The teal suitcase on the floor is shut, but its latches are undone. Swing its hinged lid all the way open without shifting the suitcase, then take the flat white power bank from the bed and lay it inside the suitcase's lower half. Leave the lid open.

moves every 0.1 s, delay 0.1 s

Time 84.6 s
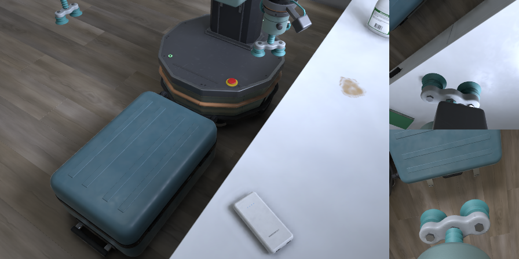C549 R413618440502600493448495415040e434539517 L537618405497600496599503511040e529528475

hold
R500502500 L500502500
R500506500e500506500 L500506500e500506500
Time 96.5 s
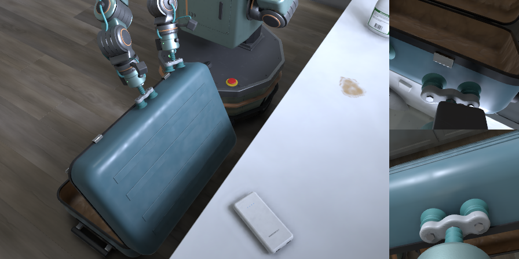C549 R460670416536590477445501417000e432596505 L479666447518586452563528573040e524572478

L502504499
L502504499499500499500
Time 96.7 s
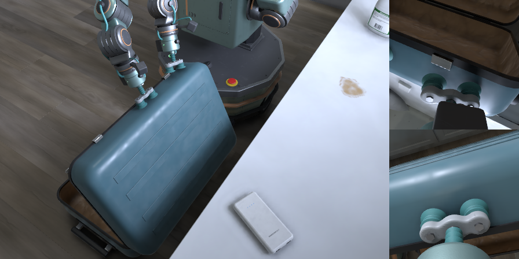C549 R460670416536590477445501417000e432596505 L479667447518586452563528573000e524572478

L502504499
L502505499
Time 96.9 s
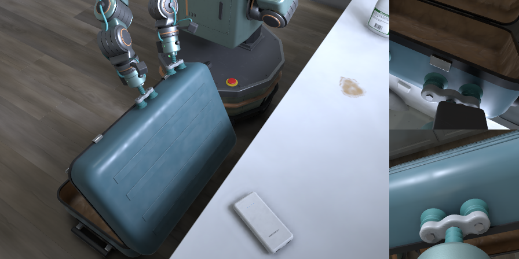C549 R460670416536590477445501417000e432596505 L480668447519585451563527573000e523573478

L502505499
R500497500500500500500 L500499500
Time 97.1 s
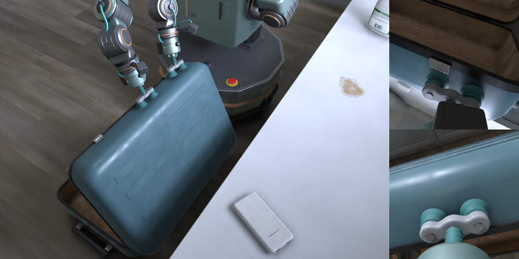C549 R460670416536590477445501417000e432596505 L480669447520585452563526573000e523573477

hold
L499498501
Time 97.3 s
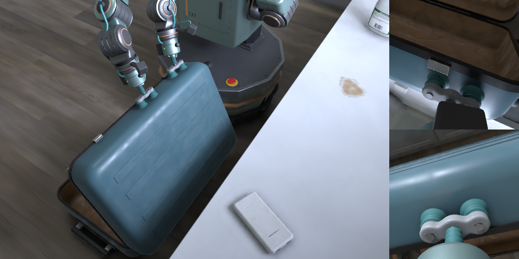C549 R460669416536590477445501417000e433596505 L480669447523586455562523575000e522574477

hold
hold
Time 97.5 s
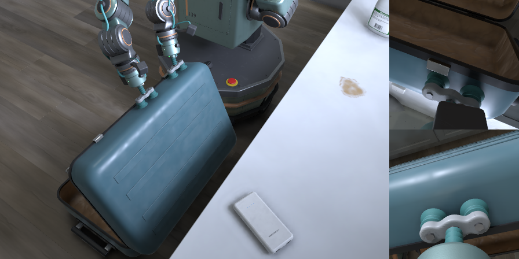C549 R460669416536590477445501417000e433596505 L480669447524587456562521576000e522574476

hold
R500500500500500500530
hold
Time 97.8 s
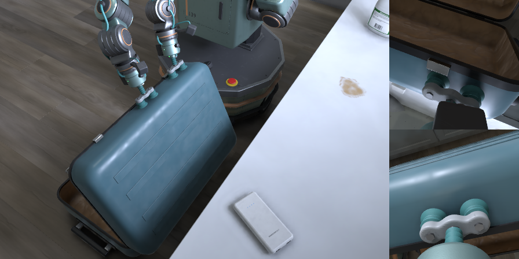C549 R460669416536590477445501417000e433596505 L480669447524587456562521576000e522574476

hold
hold
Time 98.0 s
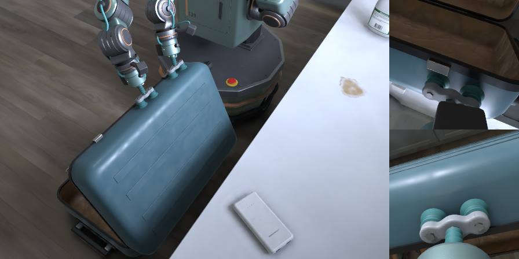C549 R460669416536590477445501417040e433596505 L480669447524587456562521576000e522574476

hold
hold
R500498501 L500497500494504506500
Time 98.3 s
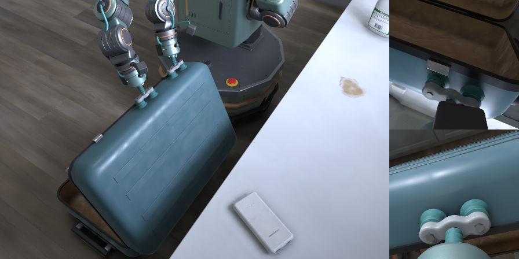C549 R460669416536590477445501417040e433596505 L480669447524587456562521576000e522574476

R497493503 L505496497492506510500
R492487507 L512494492491507514500
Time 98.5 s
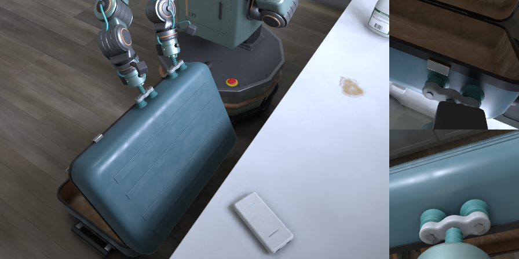C549 R460669417536590477445501417040e433596505 L480669446523587456562522575000e522574476

R483479515498501502500 L523491483495506516500
R474474523497502505500 L533491476499505517500
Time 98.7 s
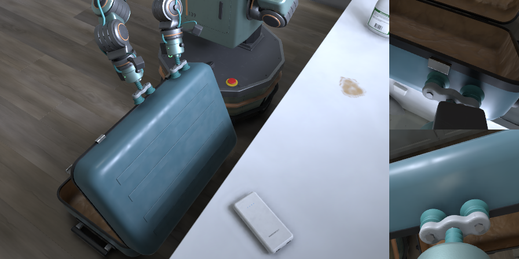C549 R458666419536590476445500417040e432594507 L484667445516588455562527574000e527572474

R469476528496504508500 L538493472502503517500
R467483530495505510500 L538496471504502515500
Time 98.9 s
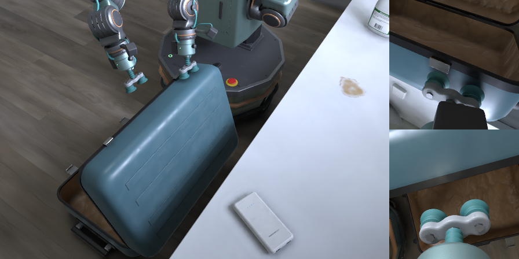C549 R451660424531591473443495418040e429588513 L491664440505590457561531573000e541569469

R466488532494506512500 L538499471503501515500e576511469
R466491533494506514500 L538502470503500516500
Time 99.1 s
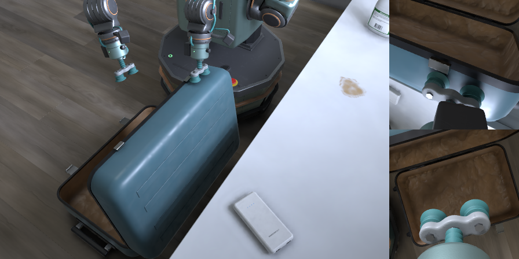C549 R444656430523592467440486421040e428582521 L500663434497593463559531574000e557569463

R466494532494507514500 L538504469504500516500
R467495532493507514500 L537507469503500516500e578539473
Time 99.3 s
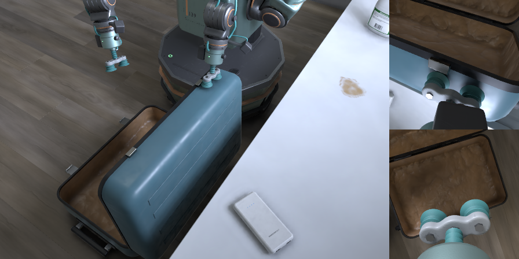C549 R436655437512591461439476425040e429576529 L508663428488595469557532576000e573573457

R467497532493507514500 L535510469503499516500e578557468
R467497532494507514500 L533512470503499515500e573570470
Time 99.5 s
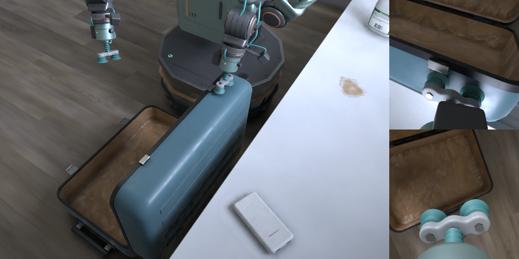C549 R429654444501589455438465430040e430571536 L517664423480595476555532577000e589581452

R466499532494507514500 L529513472502498514500e561571479
R465500534493506513500e509489525 L524514476501498512500e548564487
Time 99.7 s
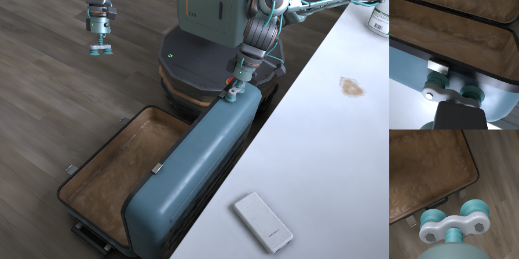C549 R422653451489586451438456435040e432568543 L524665418471594481552532579000e605594447

R465500535494506512500e505491525 L518513481500498511500e536553493
R467501533495505510500e500494523 L514511485499498509500e527543497
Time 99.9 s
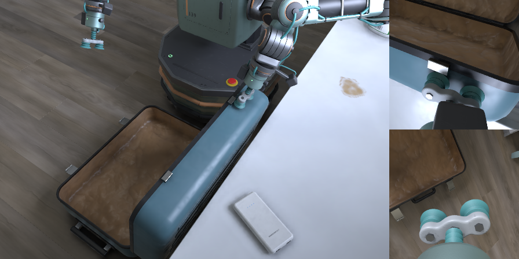C549 R414653458479582447440446441040e433566549 L530667413466593485551531580000e614607444

R476502524497504507500e498498516 L508509489497497507500e518531500
R485502514499502504500 L503507493496497505500
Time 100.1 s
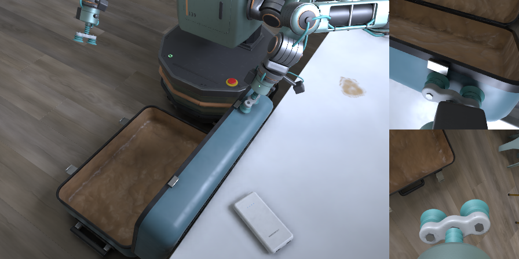C549 R407653465472578444442440445040e433564554 L533669411462592488549531581000e619614443

R493501506500501502500 L502506494
L502505495496499504500
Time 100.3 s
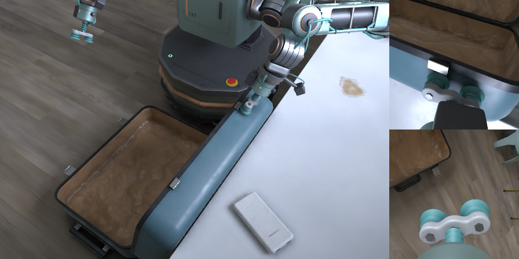C549 R404654467470577444442439446040e432564557 L533669411462591487548532582000e620617443

hold
hold
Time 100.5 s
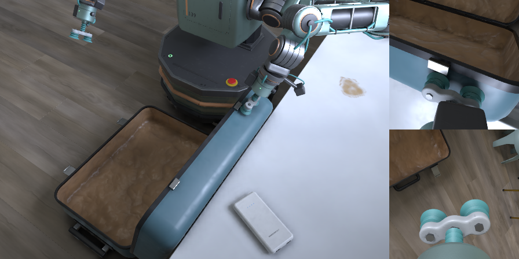C549 R404654467469577444443438446040e432564557 L533669411461591488548531582000e620617443

hold
hold
R501501498
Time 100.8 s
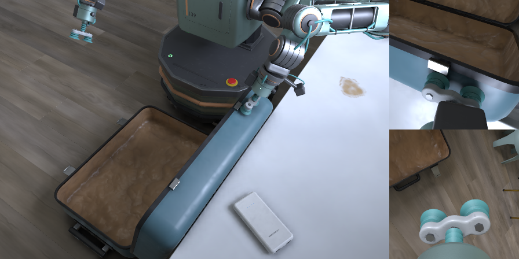C549 R404654467469577444443438446040e432564557 L533669411461591488548531582000e620617443

hold
R500500500
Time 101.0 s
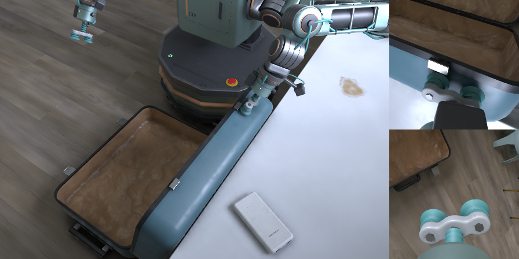C549 R404654467470577444443438446040e432564556 L533669411461591487547531582000e620617443

R500500500
hold
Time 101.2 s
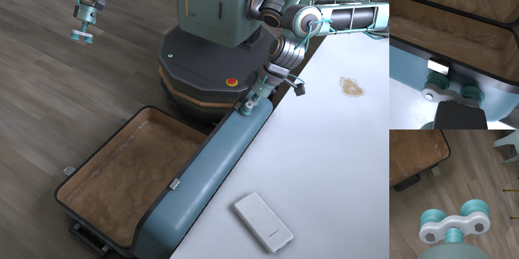C549 R404654467469577444443438446040e432564556 L533669411461591487547531582000e620617443

L503504496495500503530
hold
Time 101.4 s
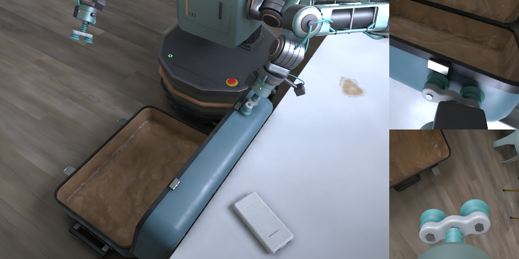C549 R404654467470577444443438446040e432564556 L533669411461591487547531582000e620617443

hold
hold
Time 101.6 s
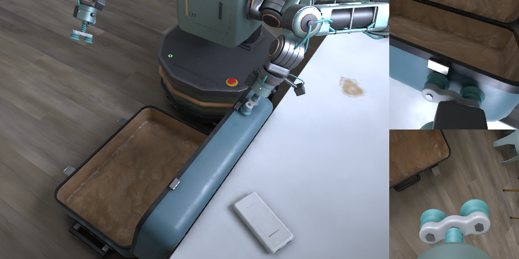C549 R404654467470577444443438446040e432564556 L533670410462591486547532582040e620617443

hold
L501498499498500502500
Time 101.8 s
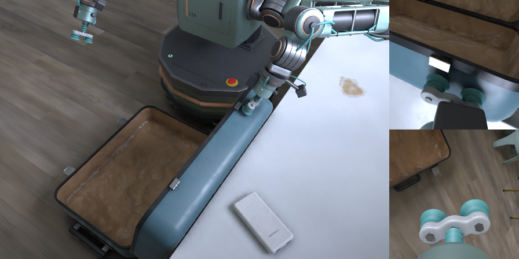C549 R404654467470577444443438446040e432564556 L534670410460590485547534581040e621618443

R500500500 L503494498
L505488491497496501500
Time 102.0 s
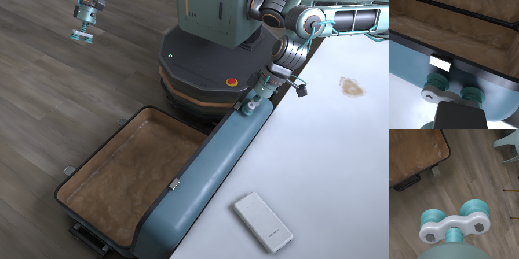C549 R404654467469577444443438446040e432564556 L534669410459590484546535581040e622619444

L506484480494491499500
L505485470491486498500
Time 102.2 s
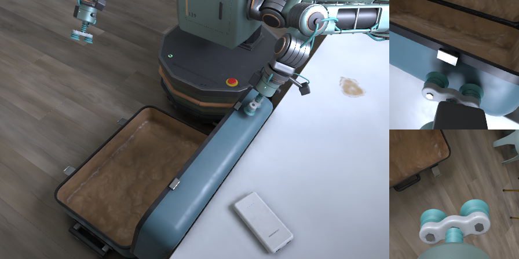C549 R404654467469577444443438446040e432564556 L535666407460589480543538582040e622619444

L502488464489482498500
L500491462489479499500
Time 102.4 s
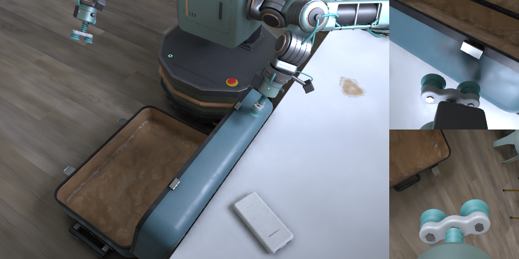C549 R404654467469577444443438446040e432564556 L536663400464588470534543584040e621616444

L499493461489478500500
L499495458490477502500
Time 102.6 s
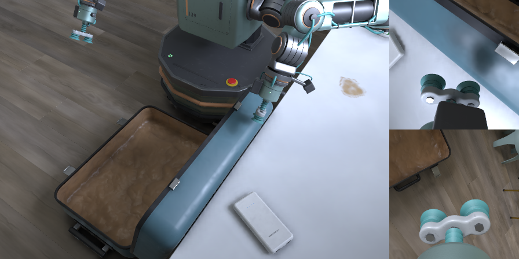C549 R404654467469577444443438446040e432564556 L536661392471586458521549585040e617612443

L498495455492477503500
L498496453495477504500
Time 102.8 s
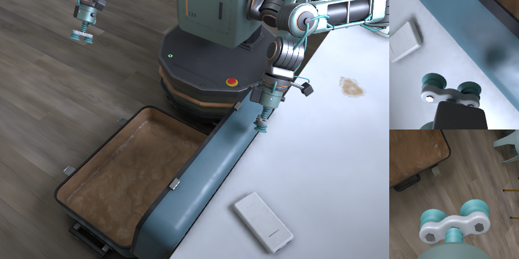C549 R404654467469577444443438446040e432564556 L537660382478582448506555584040e613609442

R500500501 L497496451498476506500e469492486
L497498449501477507500e466496484
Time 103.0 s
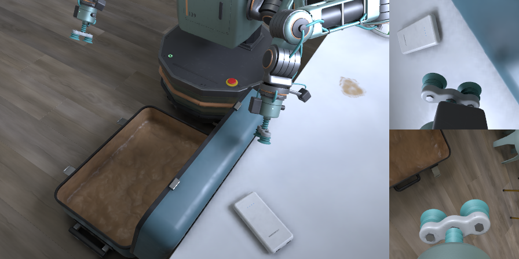C549 R404654467469577444443438446040e432564556 L536659372484580442491557582040e607606439

L496499447504478508500e461498484
L496501447508480509500
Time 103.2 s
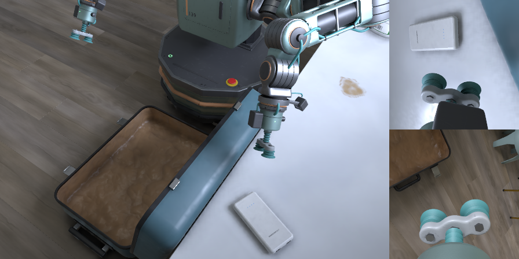C549 R404654467469577444443438446040e432564556 L536659361490581442474554580040e600605436

L497503447512482509500
L497507451514484507500
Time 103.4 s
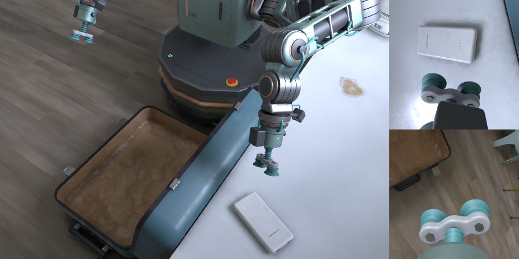C549 R404654467469577444443438446040e432564557 L536659350492584446459546579040e591605432

L497512457514487506500
L498513469510491505500
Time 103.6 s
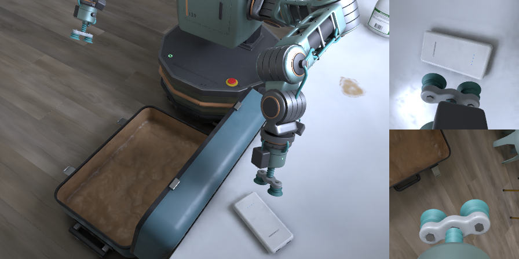C549 R404654467469577444443438446040e432564557 L536661340493589455448535578040e578606427

L498511481506495503500
L498506491503498501500e478510497
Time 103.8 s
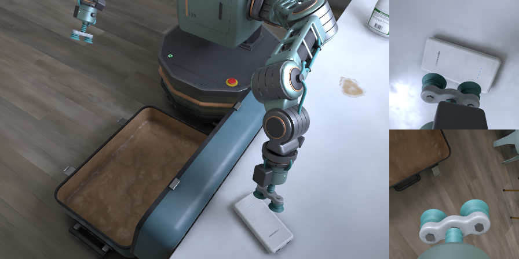C549 R404654467469577444443438446040e432564557 L536663334492592461443528577040e565611424

hold
R500500500 L500500499
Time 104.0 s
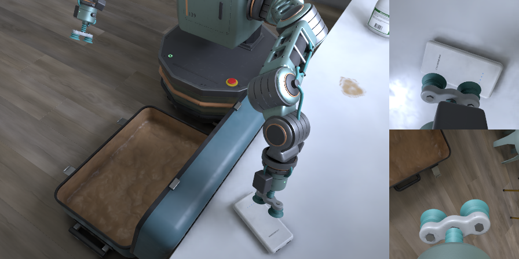C549 R404654467469577444443438446040e432564557 L535664332492592462442526577040e559614423

hold
hold
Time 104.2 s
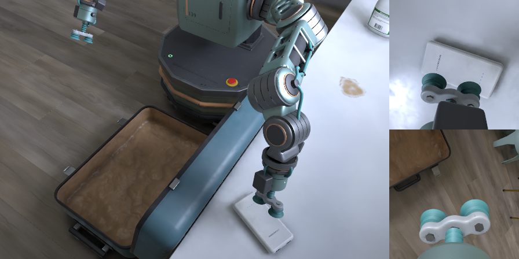C549 R404654467469577444443438446040e432564556 L535664332492592462442527577040e558614423

L500501500
L500505499503499500500
L499511498506499499500
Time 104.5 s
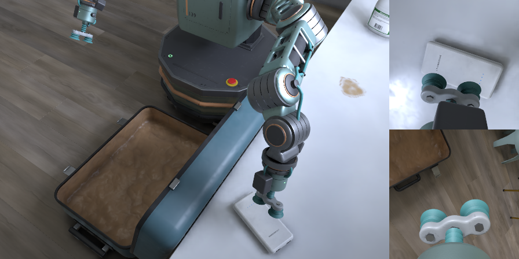C549 R404654467469577444443438446040e432564556 L535665332492592462442527577040e558614423

L497515496508500498500
L496516495509500497460
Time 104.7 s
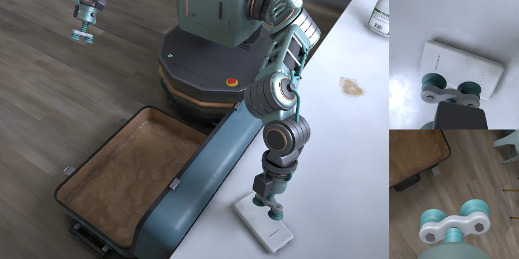C549 R404654467469577444443438446040e432564556 L535667332493594466441523578040e553618422

L495517497509501497500
L497518499507500498500
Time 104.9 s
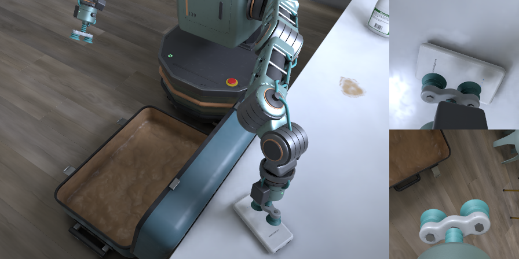C549 R404654467469577444443438446040e432564556 L534670330494596473442519579040e545626420

L499516500504500499500
L499512500
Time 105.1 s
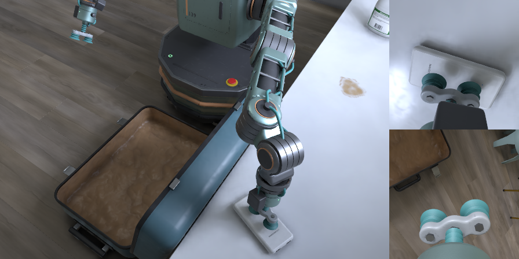C549 R404654467469577444443438446040e432564556 L534674330496598478442516580000e543631420

L500507500
L501506500
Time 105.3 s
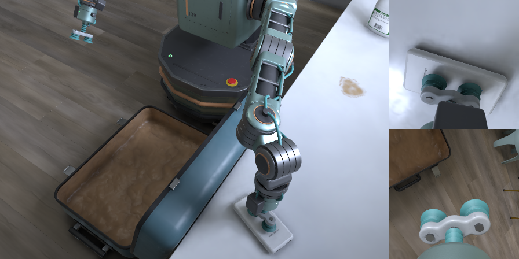C549 R404654467469577444443438446040e432564556 L533677330496598480443515581000e543632419

hold
L500504499
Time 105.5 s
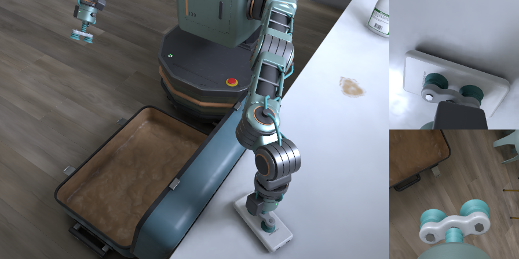C549 R404654467469577444443438446040e432564556 L533677330497598479443515581000e543632419

L500500499
L500495499e500501500
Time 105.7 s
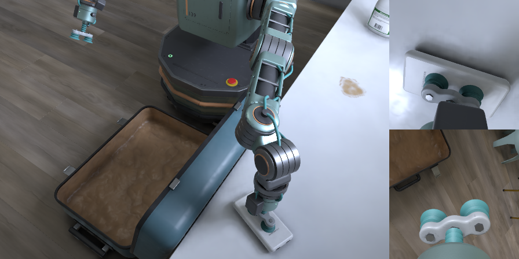C549 R404654467469577444443438446040e432564556 L533677330497598479443515581000e543633419

L500486499498500502500e501493501
L500477499494500501500e499485503
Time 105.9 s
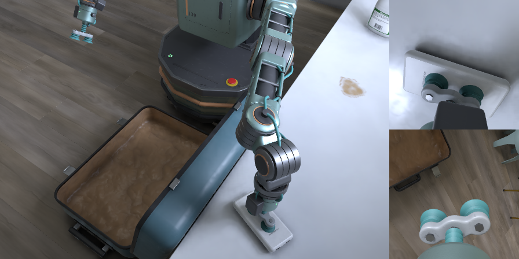C549 R404654467469577444443438446040e432564556 L533677330496598480443514581000e543633419

L500472499491500501500e499481504
L500473499491500501500
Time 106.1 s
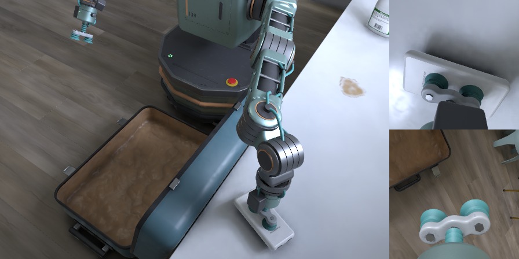C549 R404654467469577444443438446040e432564556 L534672330495597477442516580000e543630420

L500478500493499501500
L500484500495499501500
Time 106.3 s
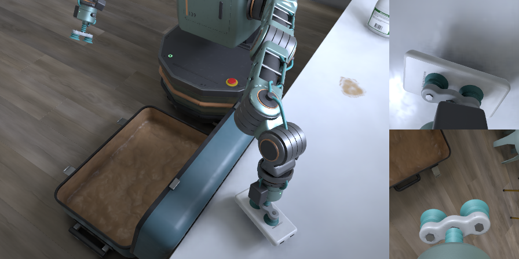C549 R404654467469577444443438446040e432564556 L534667330494595470442521579000e543626421

L500492500
hold
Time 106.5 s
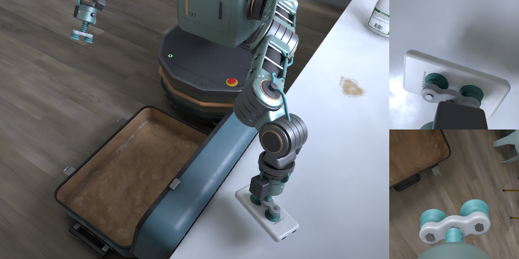C549 R404654467469577444443438446040e432564556 L533663330494594467442523578000e544624421

hold
L500499499
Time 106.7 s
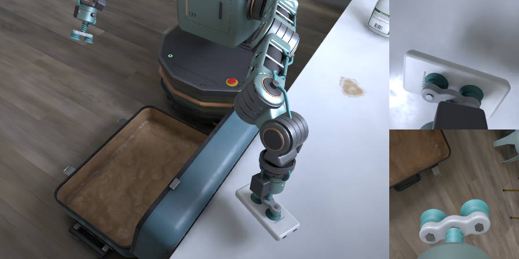C549 R404654467469577444443438446040e432564556 L534663330494594467442523578000e544623421

hold
L500498499
L499492501498500499500
L496484505
